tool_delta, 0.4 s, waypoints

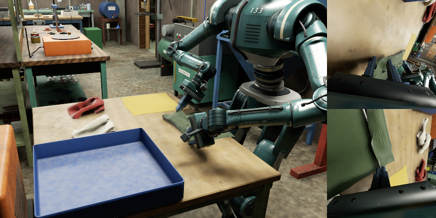R 77 482 1219, -59 77 -25, -70 -64 -31, 2. L 106 490 957, -30 64 71, -24 -77 59, 30. Base. Camera 518, 1 37 93, 100 -2 0

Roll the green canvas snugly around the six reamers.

R500500500500500500498 L501501502501499502500 B500500500
